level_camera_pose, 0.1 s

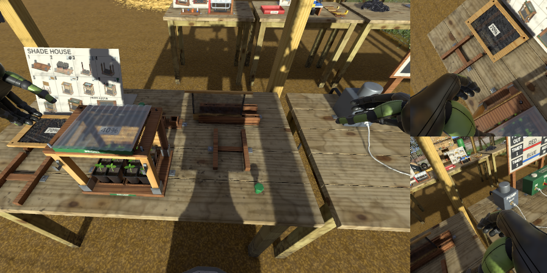R 347 292 345, -54 64 55, 74 5 67, 79, tips 15 0 124, 21 94 125, 4 94 125, -12 93 122, -28 95 107. L -431 316 391, 59 81 3, 81 -59 -3, 78, tips 15 0 124, 21 -93 125, 4 -94 125, -13 -94 121, -27 -95 107. Base. Head 2 48. Camera 609, 0 74 67, 100 0 0
R587573336446564555574505567079t500500500i500500500m500500500r500500500l500500500 L392579348559581503581441497078t500500500i500500500m500500500r500500500l500500500 B500500500 E500500

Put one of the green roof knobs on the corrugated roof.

R594573335445559559573501568079t500501500m501500500 L392579348559581503581441497079i499499500l499500500
